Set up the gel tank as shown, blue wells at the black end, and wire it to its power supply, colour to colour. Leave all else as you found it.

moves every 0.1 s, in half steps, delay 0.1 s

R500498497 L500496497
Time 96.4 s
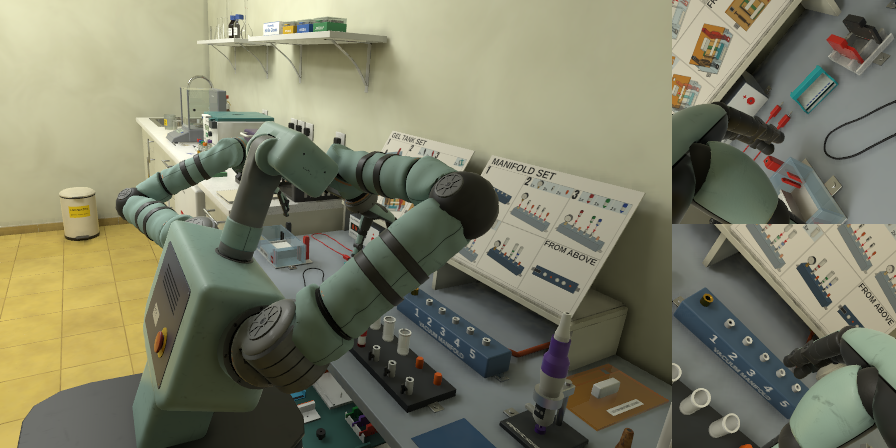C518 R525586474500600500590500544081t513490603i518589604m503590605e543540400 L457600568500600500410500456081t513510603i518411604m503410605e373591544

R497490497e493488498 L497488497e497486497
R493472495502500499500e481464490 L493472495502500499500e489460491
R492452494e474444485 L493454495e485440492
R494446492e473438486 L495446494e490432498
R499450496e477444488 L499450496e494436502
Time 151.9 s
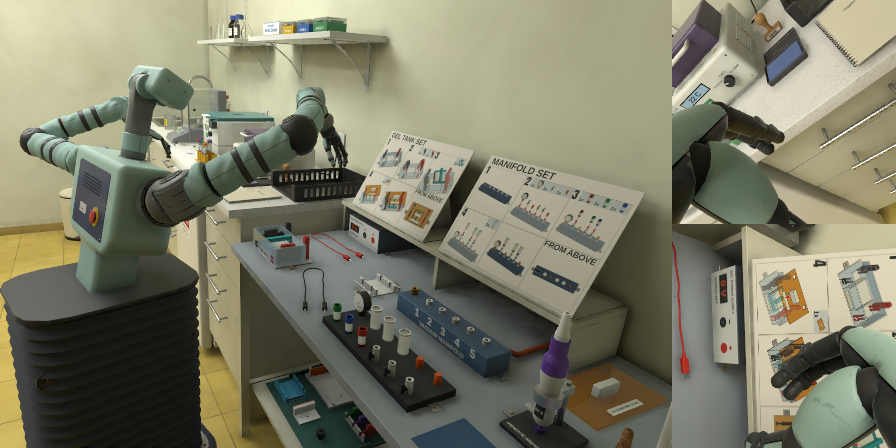C518 R503568603527589464550518584038t512514604i518564606m504565606e479538525 L337587680500600500427500432081t513510603i518411604m503410605e261570629

B500481498
B500474497
B500468497
R500498494 B500462496
B500456495
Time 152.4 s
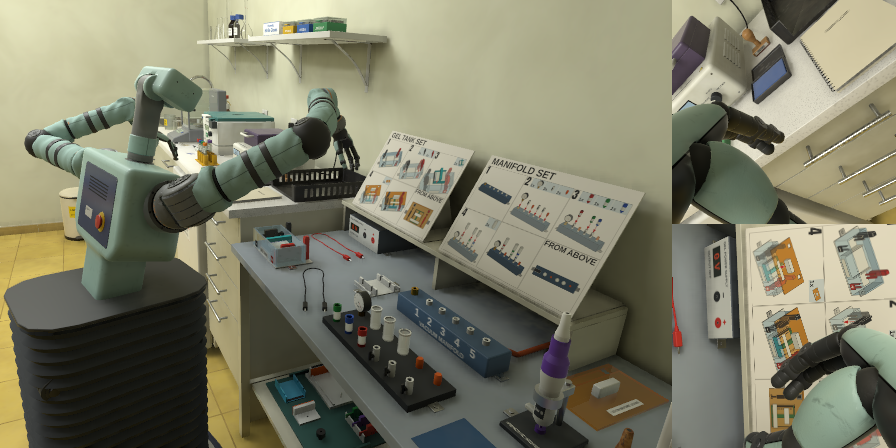C518 R513569592527590464551518584038t512514604i518564606m504565606e487538516 L348587670500600500426500432081t513510603i518411604m503410605e269569622

B500451495
B500446494
B500442494
B499438494
B499434493
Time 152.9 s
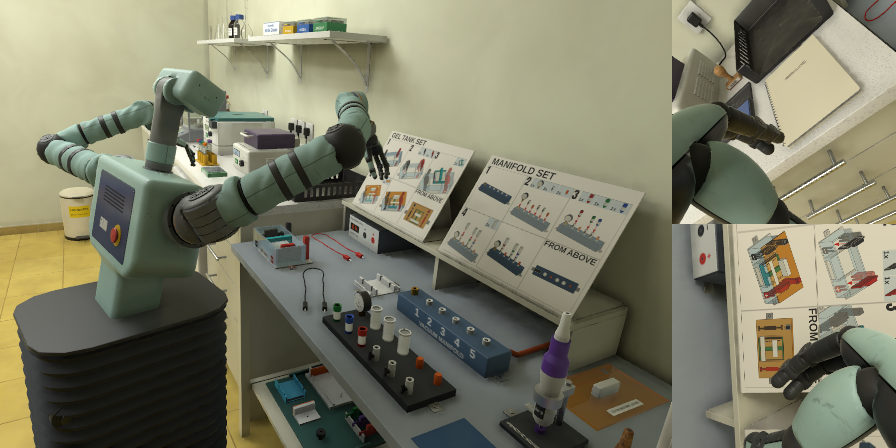C518 R537569564526590464553518583038t512514604i518564606m504565606e510538487 L373587646500600500425500434081t513510603i518411604m503410605e295570598

B500432493
B500431493
B500429492
B500429492
B499429493
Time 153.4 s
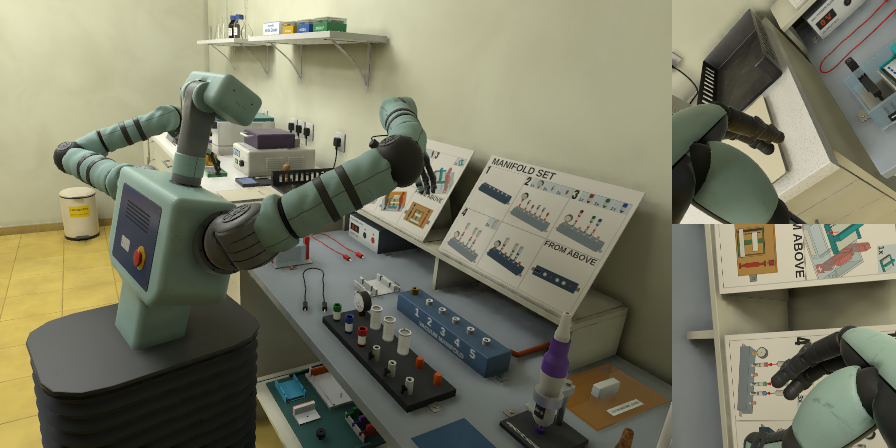C518 R561569533525590463555518581038t512514604i518564606m504565606e529538461 L400587619500600500423500436081t513510603i518411604m503410605e317570577

B499429493
B500431493
B500434493
B500436493
B500439494
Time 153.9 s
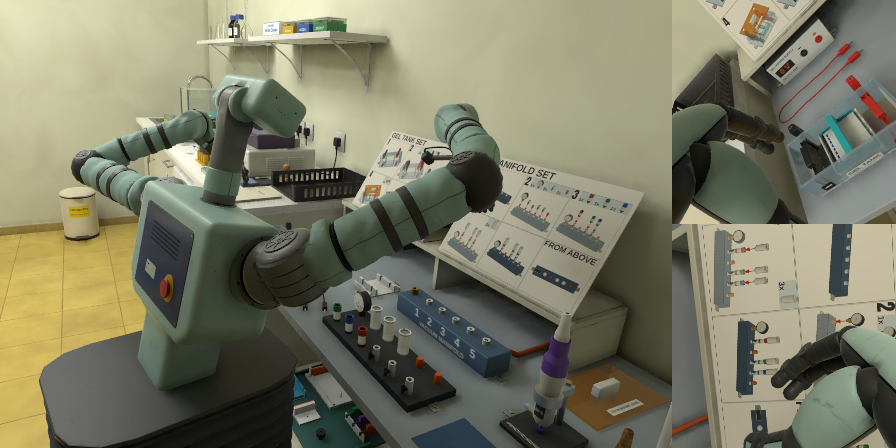C518 R586569499524590463557518580038t512514604i518564606m504565606e553538427 L428586590500600500421500438081t513510603i518411604m503410605e344570550

B500443494
B499448494
B499453495
B500458496
B500464497
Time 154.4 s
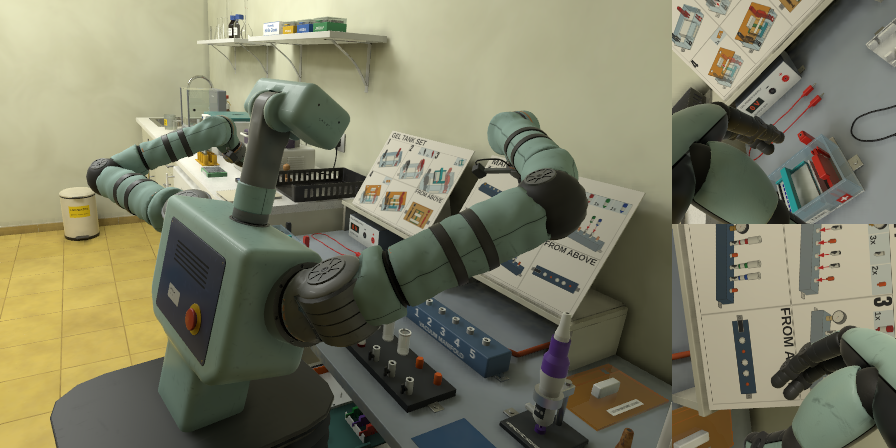C518 R605569472523590462559518579038t512514604i518564606m504565606e571538400 L449586566500600500420500440081t513510603i518411604m503410605e365570527

B500470497
B500476497
B500483498
B500490499
hold
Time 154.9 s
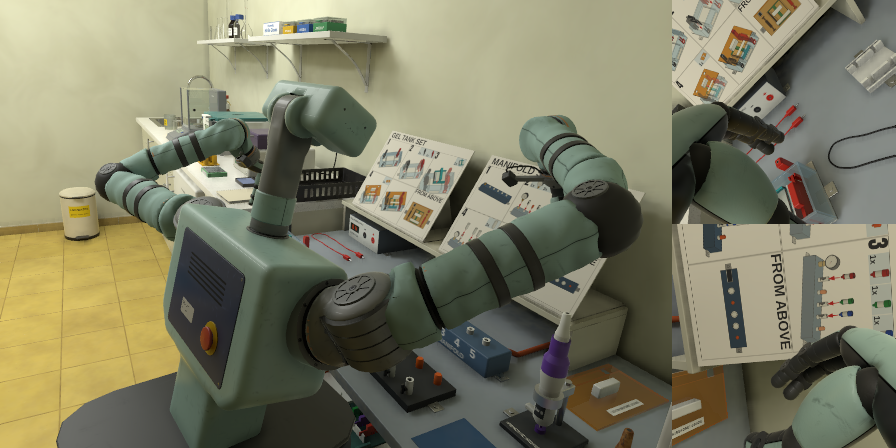C518 R614569459523590462560518578038t512514604i518564606m504565606e580538387 L458586555500600500419500441081t513510603i518411604m503410605e375570516

hold
hold
hold
hold
R502500493
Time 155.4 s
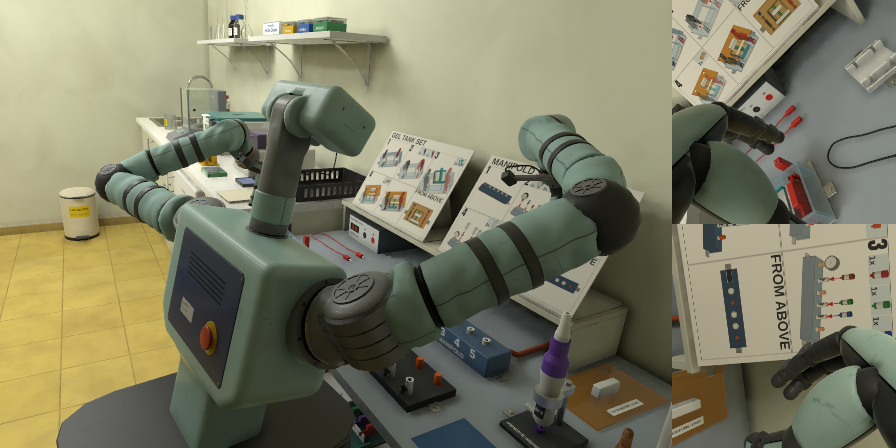C518 R614569460523590462560518578038t512514604i518564606m504565606e580538386 L458587556500600500419500441081t513510603i518411604m503410605e376570515

R505510493502494499500
R509524492503486500500
R517540489503478500500
R522552486506472500500
R527562485507468499500
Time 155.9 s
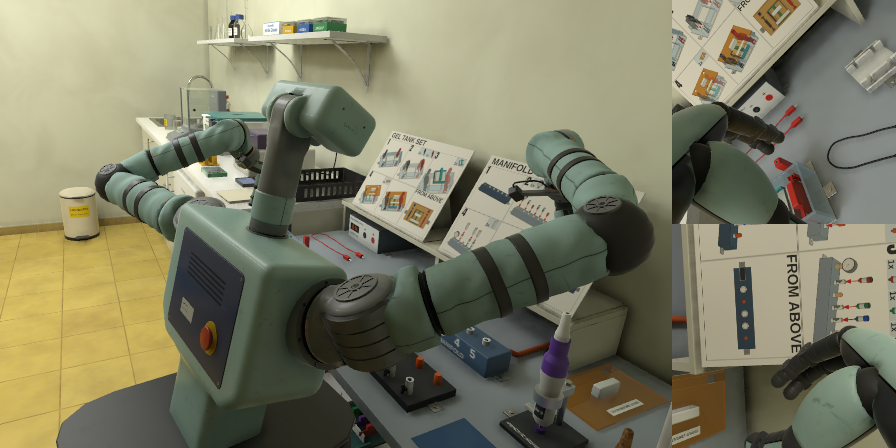C518 R617576459528590467550516585038t512514604i518564606m504565606e583542382 L458587555500600500419500441081t513510603i518411604m503410605e376570515

R530568483507466499500
R530568483507464502500
R528568484507464502500
R530570483507464502500
R530570483507464502500
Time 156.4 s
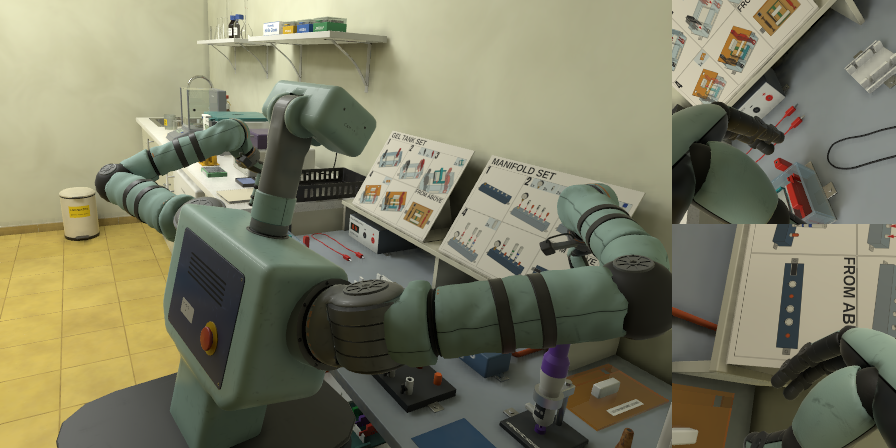C518 R626597455536592485515510598038t512514604i518564606m504565606e587559369 L458586555500600500419500441081t513510603i518411604m503410605e376570515

R530570483507464502500
R531568481507464502500
R530568483507464502500
R531568484507464502500
R530568485505466503500e507548515
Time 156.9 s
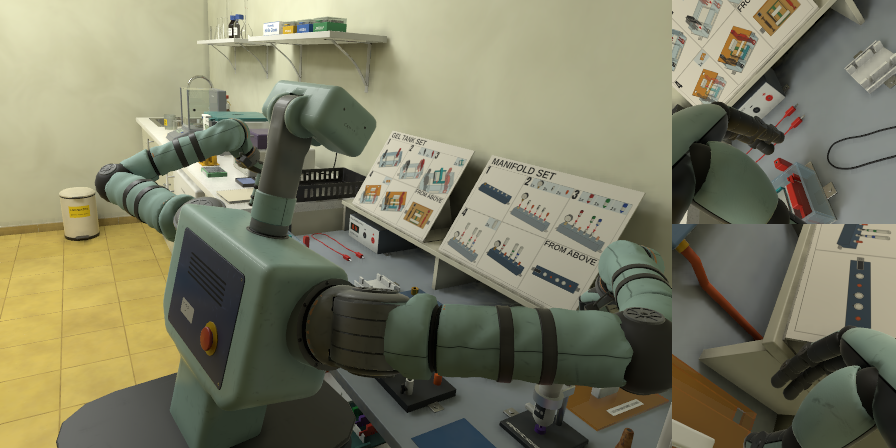C518 R634615452536593501484505599038t512514604i518564606m504565606e588569365 L458586555500600500419500441081t513510603i518411604m503410605e376570515

R527568485505468503500
R524562488504472502500
R518554490503478500500
R510540494503486500500
R503526495500492500500
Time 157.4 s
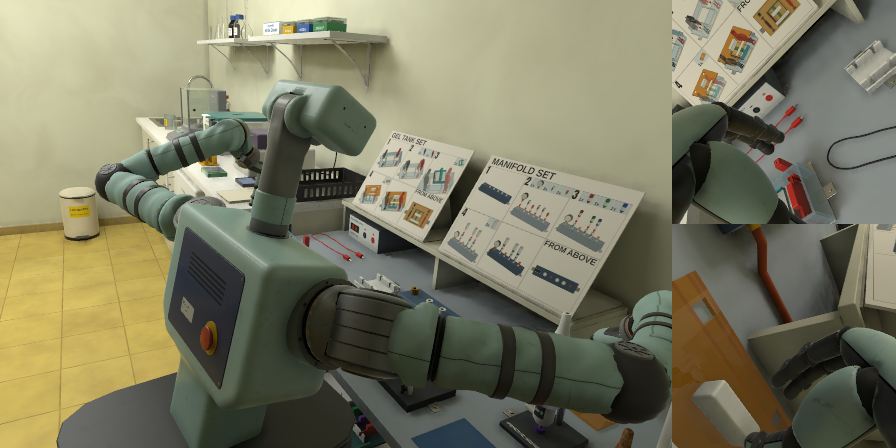C518 R641633449531594514459500591038t512514604i518564606m504565606e590583369 L458586555500600500419500441081t513510603i518411604m503410605e376570515

R500510497
R499500498
hold
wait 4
R497496500
hold
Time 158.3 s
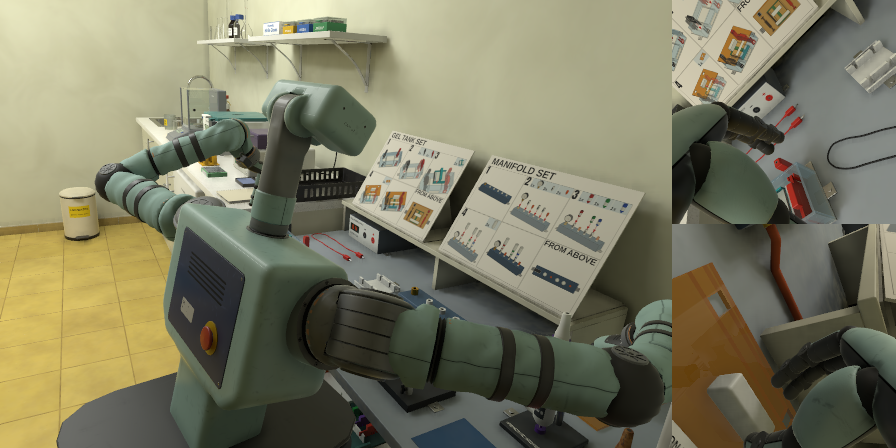C518 R641636449531594514457500590038t512514604i518564606m504565606e590585371 L458586555500600500419500441081t513510603i518411604m503410605e376569515

hold
hold
R500506500
R500516500
R499522498
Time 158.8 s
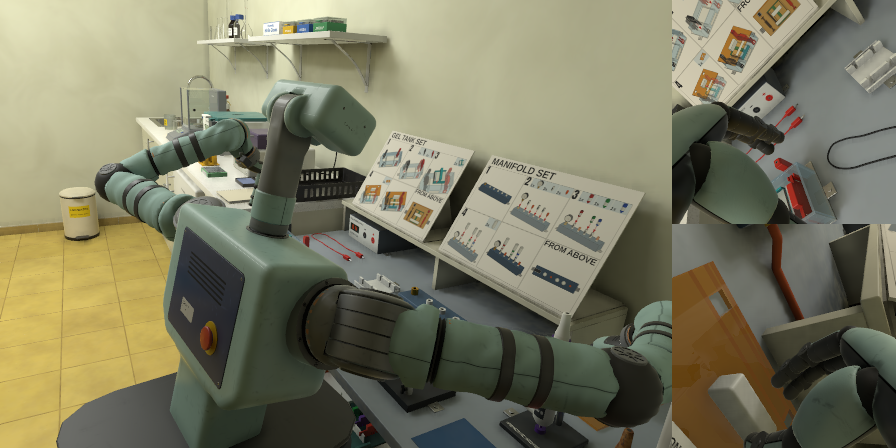C518 R641638449531594514457500590038t512514604i518564606m504565606e590587371 L458586555500600500419500441081t513510603i518411604m503410605e376569515

R499522498
R499516498
R499510498
R499504498
hold
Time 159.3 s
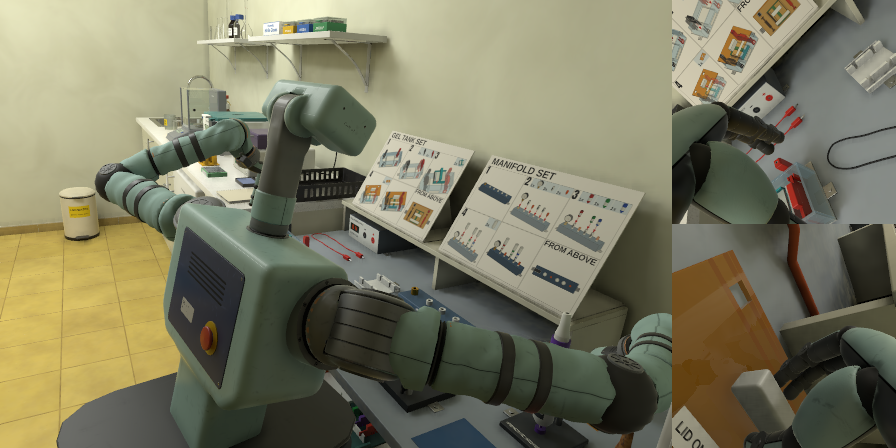C518 R641642449531594514457500590038t512514604i518564606m504565606e589589372 L458586555500600500419500441081t513510603i518411604m503410605e376569515

hold
Rt501507501i500494500m500494500
Rt502513500i500488500m500487500
Ri500488500
Ri500491500
Ri500495499
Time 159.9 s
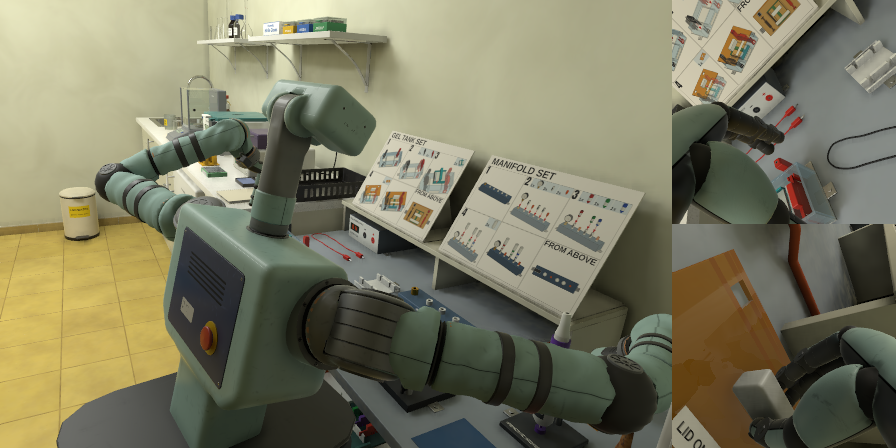C518 R641642449531594514457500590016t514525605i518553606m504553606e589589372 L458586555500600500419500441081t513510603i518411604m503410605e376569515

Rt500504500i500495499m500496499
Rt500507499i499495498m500494498
Rt500509499m500493498
Rt500511498m500493497
Rt500513496
Rt500515495m500493496
hold
R499494498
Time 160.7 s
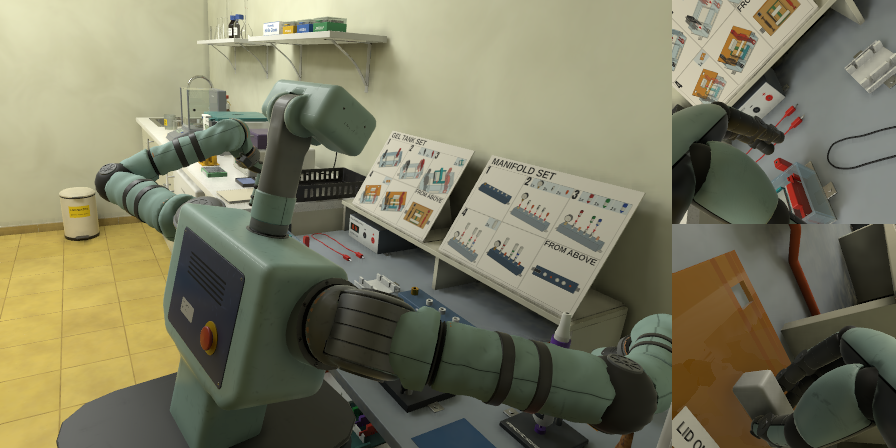C518 R641642449531594514457500590013t513526605i517552606m503552605e589589372 L458586555500600500419500441081t513510603i518411604m503410605e376569515

R499486498
R499474498
R497456500
R496438498e503468497
R497420497e503458497
